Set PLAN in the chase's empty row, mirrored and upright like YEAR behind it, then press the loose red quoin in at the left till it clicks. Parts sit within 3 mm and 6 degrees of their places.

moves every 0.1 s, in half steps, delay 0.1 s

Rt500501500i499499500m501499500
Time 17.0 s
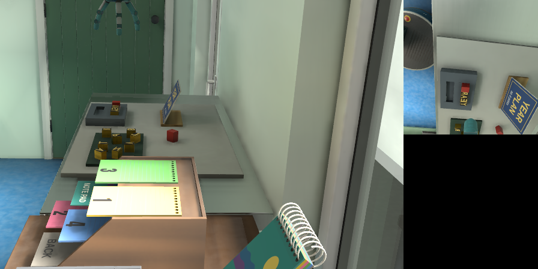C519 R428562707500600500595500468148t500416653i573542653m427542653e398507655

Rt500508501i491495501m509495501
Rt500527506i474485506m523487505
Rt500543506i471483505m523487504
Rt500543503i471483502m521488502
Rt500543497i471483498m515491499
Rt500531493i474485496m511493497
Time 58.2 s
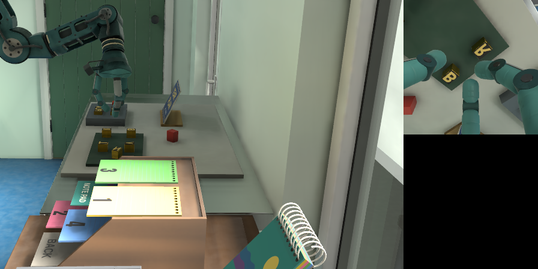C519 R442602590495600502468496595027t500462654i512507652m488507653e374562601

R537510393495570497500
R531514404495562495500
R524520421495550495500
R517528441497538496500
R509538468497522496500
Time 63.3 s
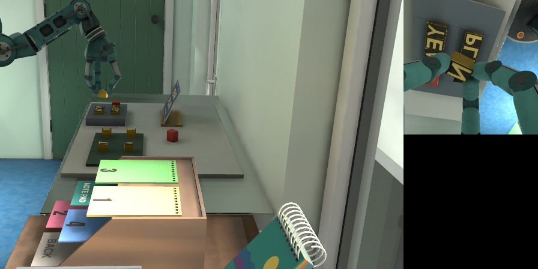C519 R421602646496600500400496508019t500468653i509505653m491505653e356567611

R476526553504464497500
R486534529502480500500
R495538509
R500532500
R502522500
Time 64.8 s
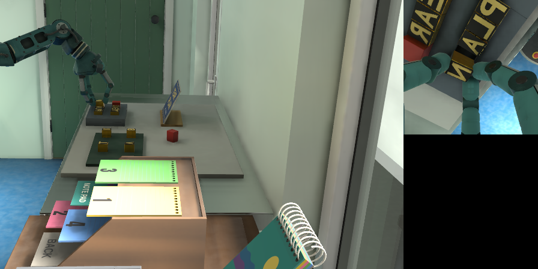C519 R417614653516599502402516493019t500468653i509505653m491505653e344570604

R498506498
R496504499500500502500
R500502500498500512500
R504502499497500521500
R508504497498500523500
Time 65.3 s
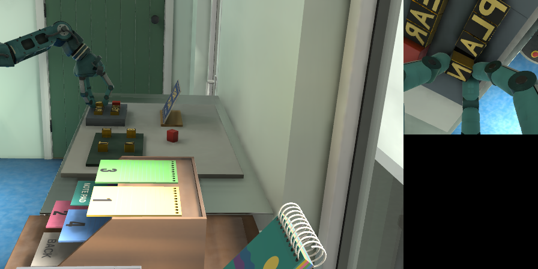C519 R417616652509600502401509493019t500468653i509505653m491505653e347569606

R507504495497500521500
R505502493498500514500
R505500491499500508500
R502500489
R500502490t500502499i500500499m500500499
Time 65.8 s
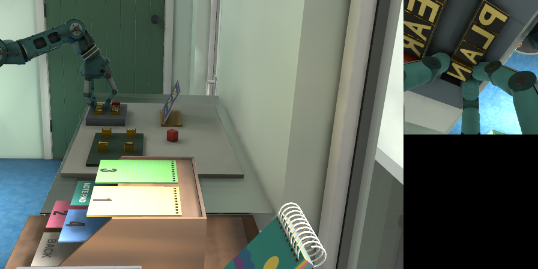C519 R418616651497600501400497493019t500468653i509505653m491505653e351569608

R501502494t500503499i501500499
Rt500505498
Rt500507498m502499499
Rt500509498i499499500m504498499
R500500498t500498499i502501500m500500499
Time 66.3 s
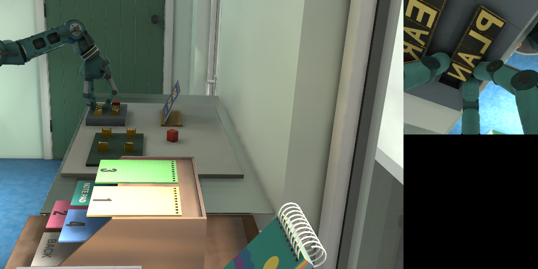C519 R418616650498600501400498493021t500467653i510506652m490506653e351569608

Rt500493499i503502499m499501498
Rt500488499i504502499m497502498
Rt500487500m496502499
Rt500497501i500500501
Rt500503501m500500501
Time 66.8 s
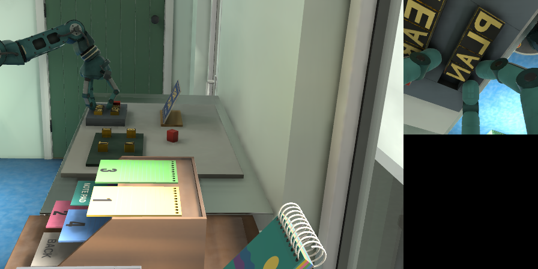C519 R418616650497600500400497493033t500457652i514508652m486508651e351569608

Rt500507502
Rt500506501m502499501
R500502500i499499500
Rt500503499
Rt500501498i498499499
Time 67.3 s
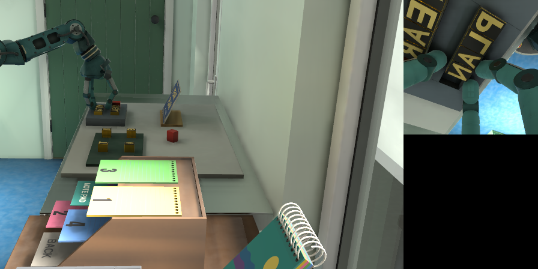C519 R418616650498600501400498493027t500463653i512507653m487507652e351569608

Rt500499498i497498499
Rt500496498i499499499
R500498500t500494500
R500490500t500498501i501501500
R498482500i502501501
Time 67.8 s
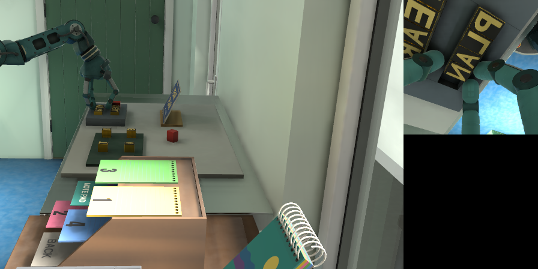C519 R418616650498600501400498493029t500459652i511506652m488507652e351569608

R498468500t500502501
R506458497i500500501
R526458484498508500500t500500501
R549462468498518500500t500499500
R571464452496526501500
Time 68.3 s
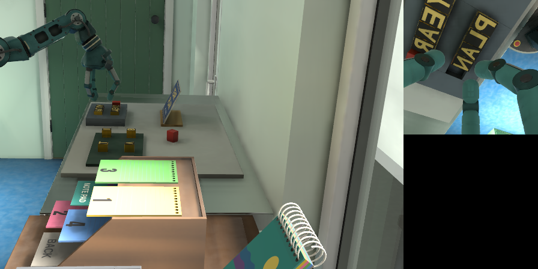C519 R421607647498600500400498497028t500461653i512507653m488507652e353568609

R587468439496532501500
R598470431496536501500
R605472424496538501500
R610472419496538499500
R610474417498538498500
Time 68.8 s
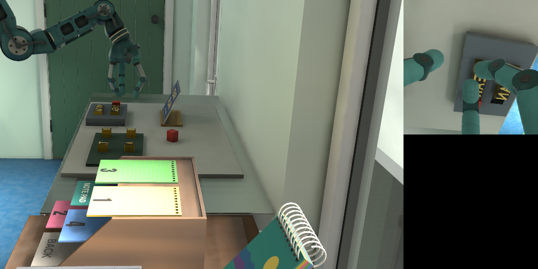C519 R449598628496600498405497531029t500460653i512507653m488507652e376560612

R606474416499536496500
R602476418499532496500
R591478424499530496500
R578478433501526496500
R564482443501520496500
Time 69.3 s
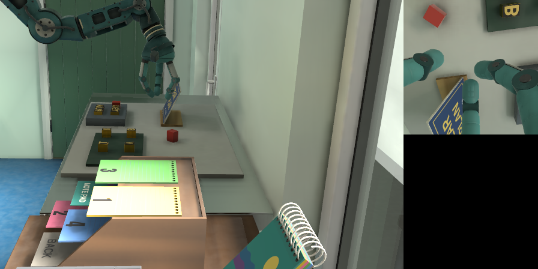C519 R472593608497600499417498556029t500460653i512507653m488507652e394549608

R548486458501514496500
R525494478
hold
R498500502500500498500
hold
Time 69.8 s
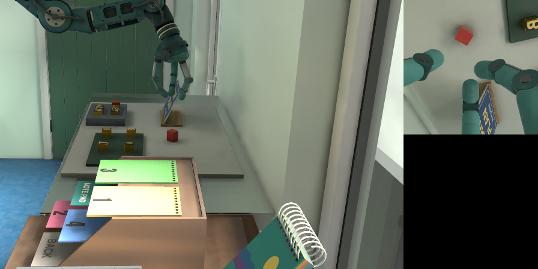C519 R481591601499600500422499563029t500460653i512507653m488507652e402541605

hold
R500502500
R500510500e500510500
R500526500e500526500
R500542500e500540500
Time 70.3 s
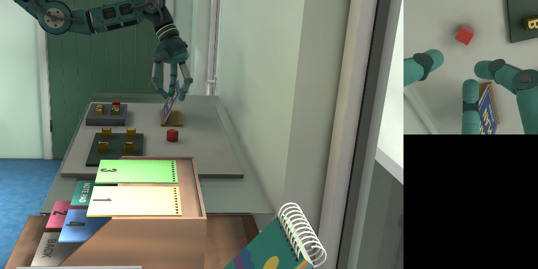C519 R481593601500600500422500563029t500460653i512507653m488507652e402544605

R500552500e500546500
R500552500e498546500
R500546500e500544500
R500540500e500542500
R500538500e500542500
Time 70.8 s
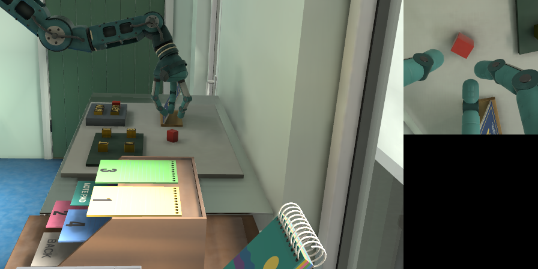C519 R481606601500600500422500563029t500460653i512507653m488507652e402555605

R500536500e500542500
R500524500e502536500
hold
hold
hold
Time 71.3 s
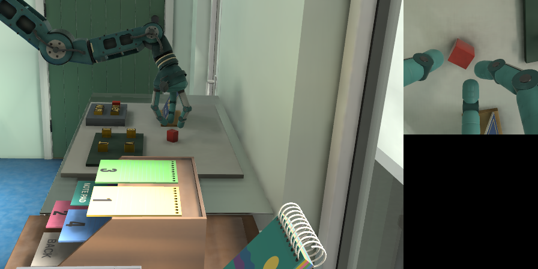C519 R481611601500600500422500563029t500460653i512507653m488507652e402563605

hold
hold
R496516499
R494530499498500500500
R494532499
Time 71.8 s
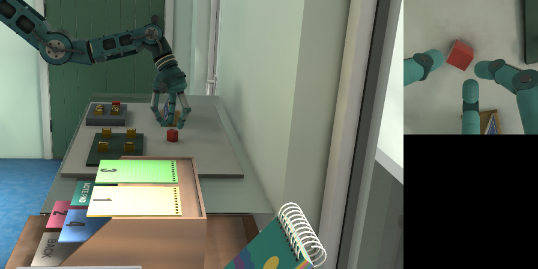C519 R480613601500600500422500563029t500460653i512507653m488507652e402563605

R498528500
R500522500
R500514500
hold
hold
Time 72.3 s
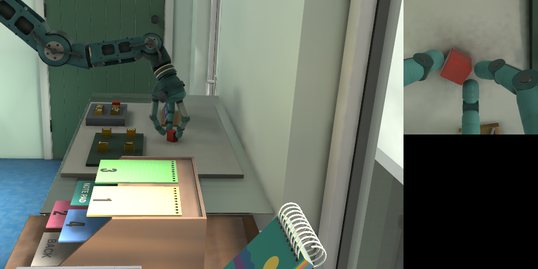C519 R480619601500600499422500563029t500460653i512507653m488507652e401564605

hold
Rt500509500i497498499m503498500
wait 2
Rt500506500i498499500
Rt500508499i497498500m503498500
Rt500510498i496498500m504498500
R500502500t500511497i495497499m505497499
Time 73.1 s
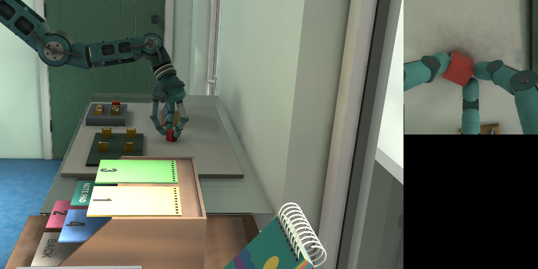C519 R480619601500600499422500563021t500467653i510506653m490506653e401564605

Rt500512496i494497498m506496498
Rt500513494i494496495m507496496
hold
hold
hold
